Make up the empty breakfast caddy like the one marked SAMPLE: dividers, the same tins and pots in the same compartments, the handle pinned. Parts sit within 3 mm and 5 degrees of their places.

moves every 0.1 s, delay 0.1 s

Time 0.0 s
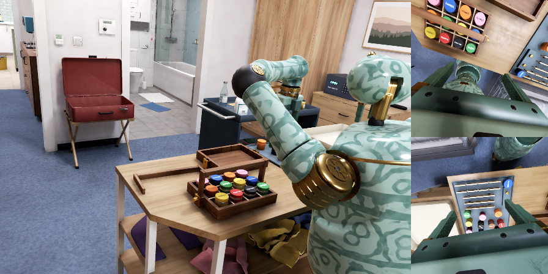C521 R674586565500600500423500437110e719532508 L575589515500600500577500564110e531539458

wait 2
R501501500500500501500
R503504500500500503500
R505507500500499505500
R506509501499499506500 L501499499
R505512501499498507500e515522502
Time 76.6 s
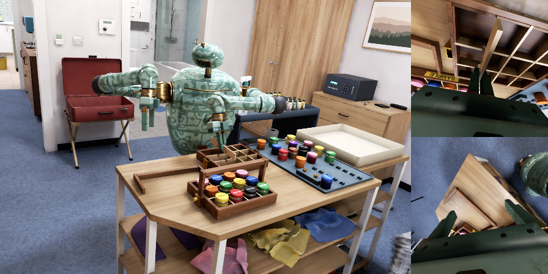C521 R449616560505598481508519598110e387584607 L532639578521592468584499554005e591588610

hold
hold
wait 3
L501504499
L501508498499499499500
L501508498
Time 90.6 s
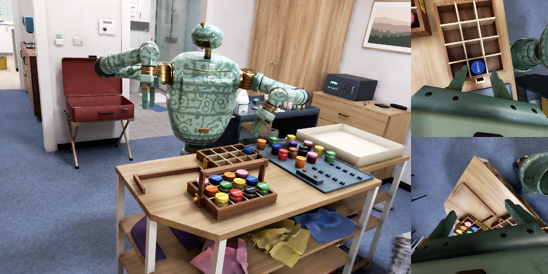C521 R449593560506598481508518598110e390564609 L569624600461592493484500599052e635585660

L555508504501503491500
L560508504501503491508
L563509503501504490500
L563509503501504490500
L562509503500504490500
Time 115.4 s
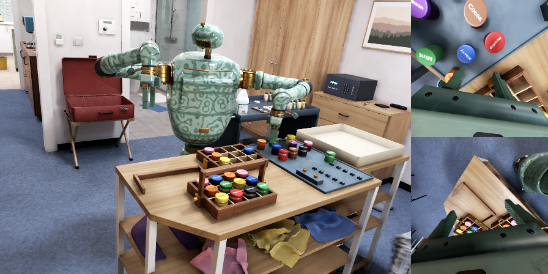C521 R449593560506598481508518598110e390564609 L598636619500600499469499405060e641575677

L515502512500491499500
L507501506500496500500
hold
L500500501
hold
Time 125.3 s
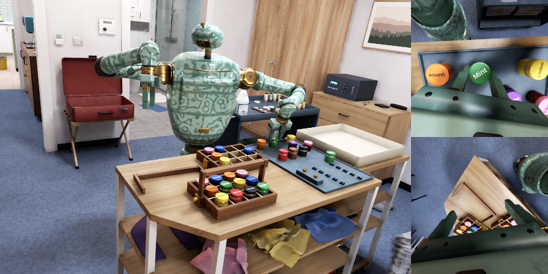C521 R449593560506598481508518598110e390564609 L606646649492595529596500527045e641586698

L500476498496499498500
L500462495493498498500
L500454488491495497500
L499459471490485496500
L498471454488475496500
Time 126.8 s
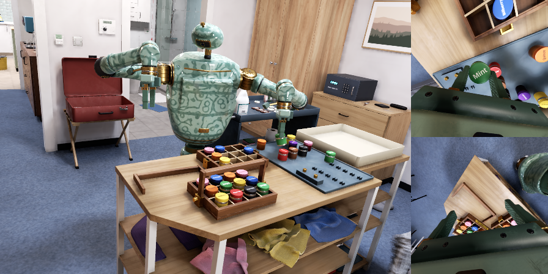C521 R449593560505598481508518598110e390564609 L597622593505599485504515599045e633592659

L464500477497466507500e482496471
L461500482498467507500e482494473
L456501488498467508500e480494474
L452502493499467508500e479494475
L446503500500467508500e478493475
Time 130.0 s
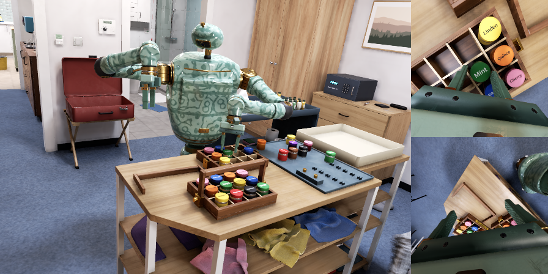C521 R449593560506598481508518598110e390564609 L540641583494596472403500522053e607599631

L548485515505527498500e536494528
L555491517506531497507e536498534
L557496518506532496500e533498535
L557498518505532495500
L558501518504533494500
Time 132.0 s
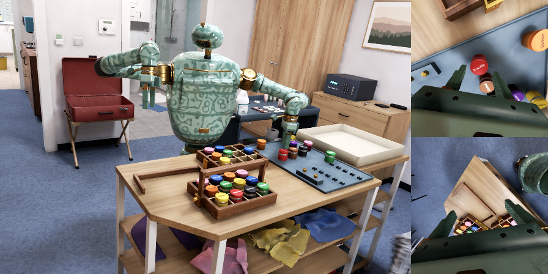C521 R449593560506598481508518598110e390564609 L609639607500600500504500600060e638593673

L499519500
L500513501
L500506501500500500476
hold
hold
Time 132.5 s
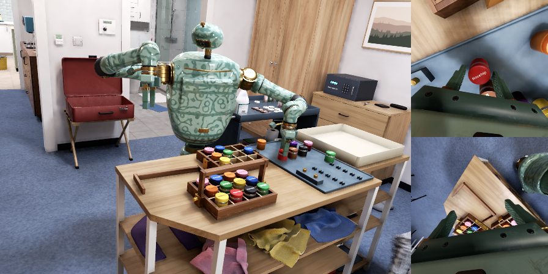C521 R449593560506598481508518598110e390564609 L610647607500600500504500600045e636598673

hold
L500498500
L500489500
L499476500
L497461499500499500500
L492453496500495500500
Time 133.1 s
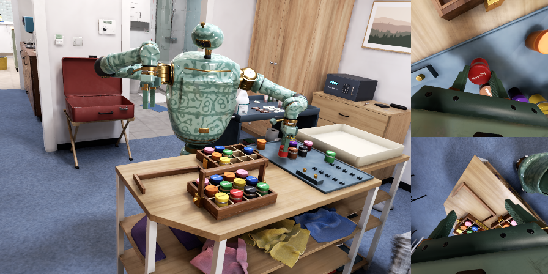C521 R449593560505598481508518598110e390564609 L609640606500600500504500600045e637595673

L477458487500485500500
L460467478501475500500
L450480472501470500500
L447490471500467500500
L446496472499465500500
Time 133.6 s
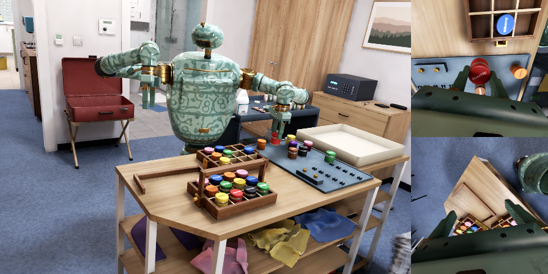C521 R449593560505598481508518598110e390564609 L592623596500600501466499594045e633585656

L446498472499465500500e467491457
L445500471499466500500e462493459
L446503471499466501500e459493462
L446506471499466501500e457494466
L448511472499467501500e455498470
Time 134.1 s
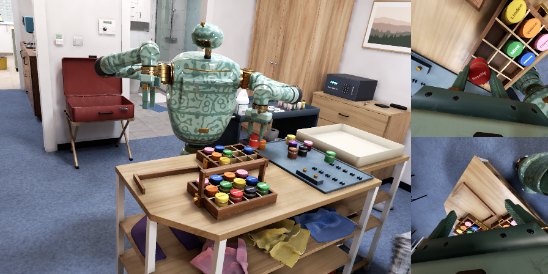C521 R449593560505598481508518598110e390564609 L564623579501600501416500555045e615579632

L457520477499473500500
L470527485499481500500
L484526493499489501500
L495520498
L499512500
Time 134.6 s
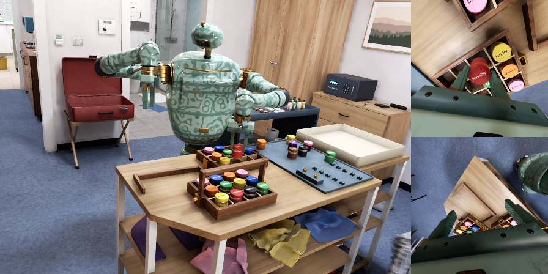C521 R449593560505598481508518598110e390564609 L547634569501600501402500521045e597581621

hold
hold
hold
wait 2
L501509501
L501519502
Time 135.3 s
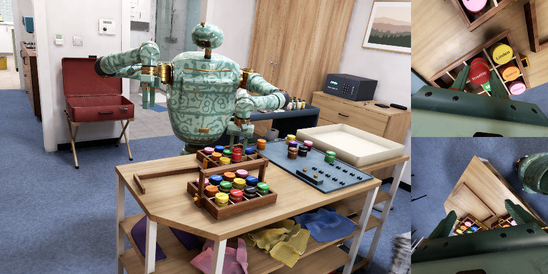C521 R449593560506598481508518598110e390564609 L547636569500600500402500521045e597583621

L500521502
L500517501499500501500
L500511501
L500506501500500500510
L500502501500500500508
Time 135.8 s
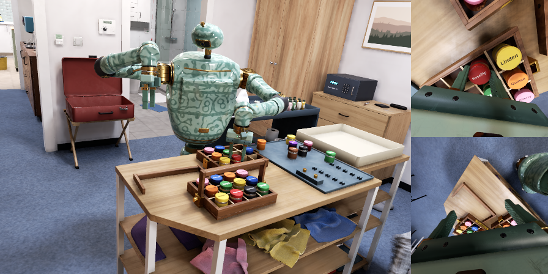C521 R449593560506598481508518598110e390564609 L547645569499600500402499521045e597589622

hold
hold
L501498500
L501490500
L502480503501499500500
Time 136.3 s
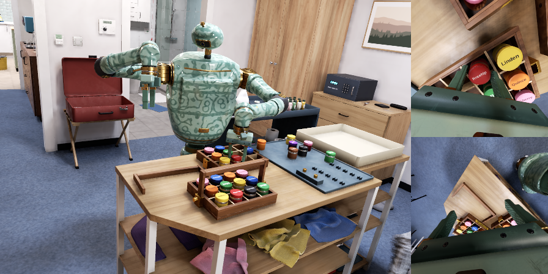C521 R449593560506598481508518598110e390564609 L548645570499600500402499521053e597590622

L509475514503492500500
L518476527505483500500
L526483538507476500500
L531489546509472500500
L532493549510470501500
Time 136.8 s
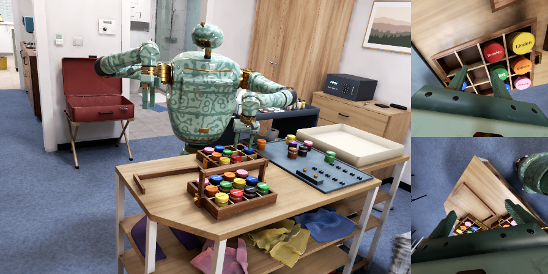C521 R449593560506598481508518598110e390564609 L556635582498600507400498494053e607580626

L531495549510469502507
L531497548510469503500
L531499548510469504500e539499545
L530501548509470505500e537503551
L530502548509469506500
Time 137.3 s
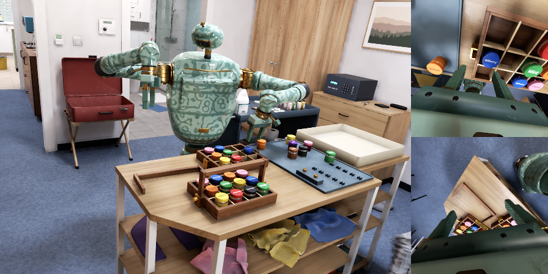C521 R449593560506598481508518598110e390564609 L571633609484597518420498441060e628576647

L529504547508469506500
L529506545507470507500
L526506540506474506500
L521505533505478505500
L515504524503484504500
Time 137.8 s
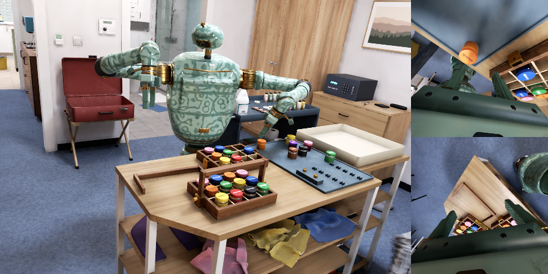C521 R449593560506598481508518598110e390564609 L585636632463592515461499408060e642577682

L510503515502490503500
L505502507
L502500502501499500500
hold
hold
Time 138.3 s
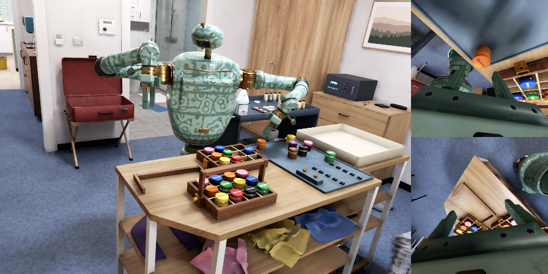C521 R449593560506598481508518598110e390564609 L588637638458590512473500404060e642577695

hold
L498510500499499500500
L497520500
L498522501
L500518501
L500512500
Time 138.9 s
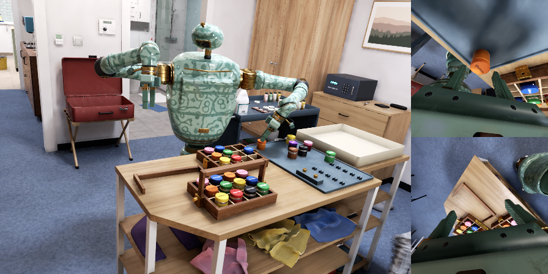C521 R449593560506598481508518598110e390564609 L588643638458590511474500403060e642578694

L500506500500499500476
hold
L500500501
hold
L500498500
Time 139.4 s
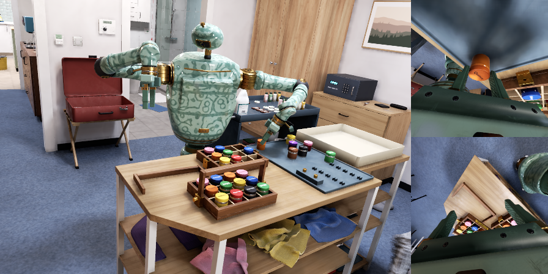C521 R449593560506598481508518598110e390564609 L588647638458590511475500403045e642579694

L500489500
L499476500
L498461498
L496453492
L489456475500500500500
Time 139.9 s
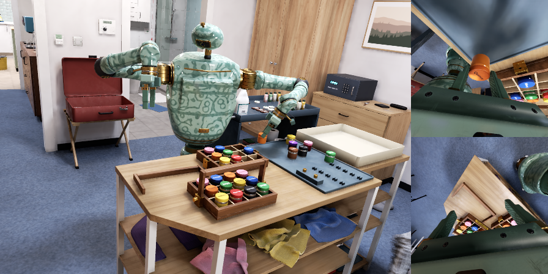C521 R449593560505598481508518598110e390564609 L587634637458590511475500403045e642577695

L480467459
L470480451500499500500e491493440
L462490451e485492438
L454496458499498500500e481496442
L447501467
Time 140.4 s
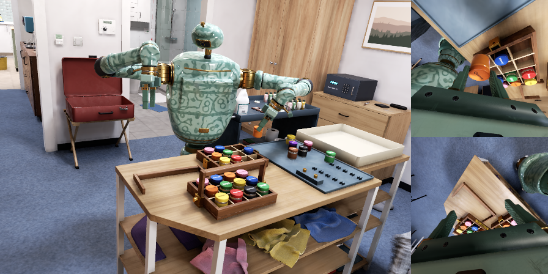C521 R449593560505598481508518598110e390564609 L574622614458590511476501403045e639573670

L441506479499498501500
L440512489
L452520496
L467527499499499501500
L483526500
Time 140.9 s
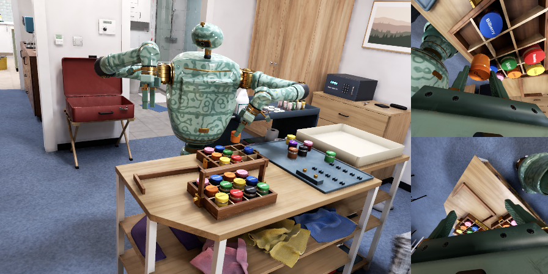C521 R449593560505598481508518598110e390564609 L546629604458590510478500402045e627575645

L494520501
L500511501
hold
hold
L500500500
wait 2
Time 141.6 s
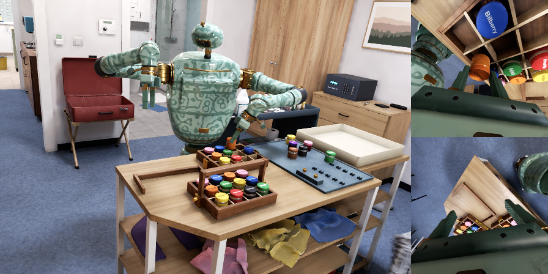C521 R449593560506598481508518598110e390564609 L544636604457590509479499402045e624581642

hold
L500508501
L499517502501499500500
L499520502
L500516502
L500510502
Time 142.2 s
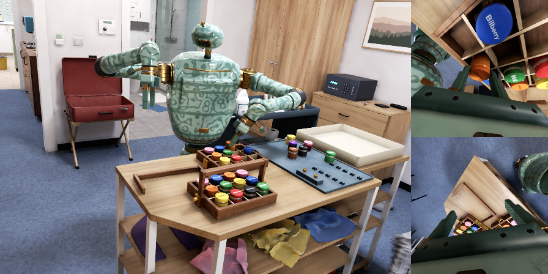C521 R449593560506598481508518598110e390564609 L543642604457590509479500402045e624584642

L500505501500500500510
L500502500500500500507
L500499500
L500489501
L503478503500502499500
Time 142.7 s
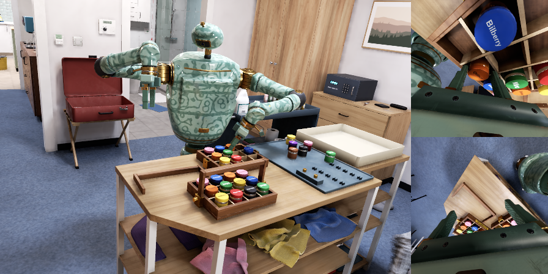C521 R449593560506598481508518598110e390564609 L543645605457590509480501402052e624586642

L516474511499509499500
L532477521499518499500
L545484530499525498500
L554490535499529498500
L556494536499531498500
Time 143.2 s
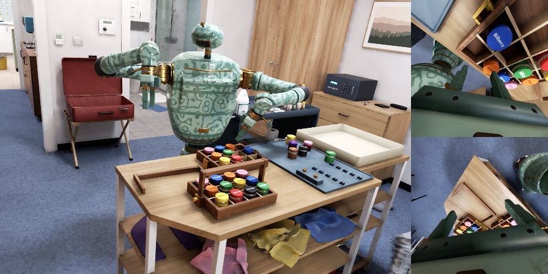C521 R449593560506598481508518598110e390564609 L555634613462591517457499410052e630579650

L557496536499532498508
L558497537499532497500
L558498536499532498500
L557500536499532498500
L558501535499532498500
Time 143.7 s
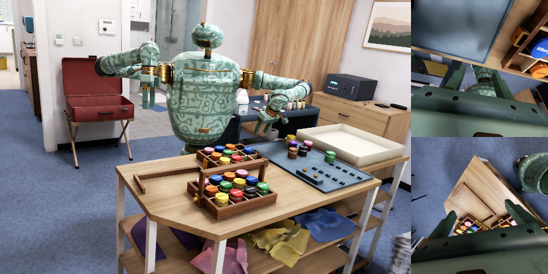C521 R449593560506598481508518598110e390564609 L585632633479593531415499447060e640576673

L558502535499531498500
L558503535498531499500
L557504534498532499500
L556504533498531499500
L550504530499527499500
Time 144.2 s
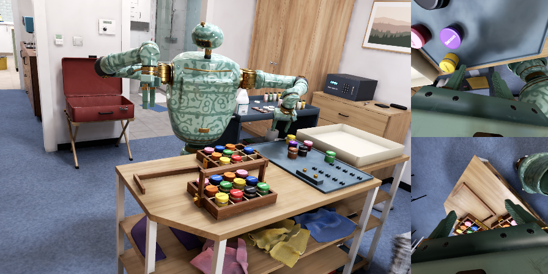C521 R449593560506598481508518598110e390564609 L614633653500595532400499503060e641575701

L543504526499523499500
L531503518499517499500e492503530
L520502512500511500500e494504519
L511501506500506500500
hold
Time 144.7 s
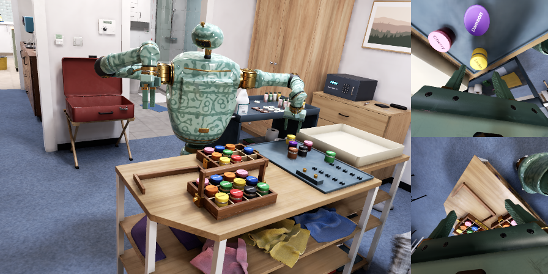C521 R449593560506598481508518598110e390564609 L633635665511596528408499539060e636575721

hold
hold
hold
L499511501500501499500
L499521501
